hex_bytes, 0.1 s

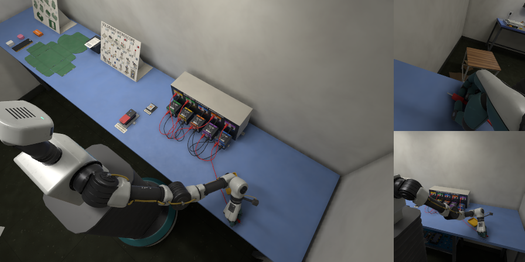R 186 1209 119, 31 91 -27, -65 0 -76, 2, tips 17 33 106, 19 57 107, 6 44 73, -10 40 66, -21 39 59. Base. Camera 1207, -2 87 49, 100 3 0

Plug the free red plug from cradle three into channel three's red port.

8057F27CD7F88127DEFFF7F480480680080080080080080080080080080C8007EE800800800
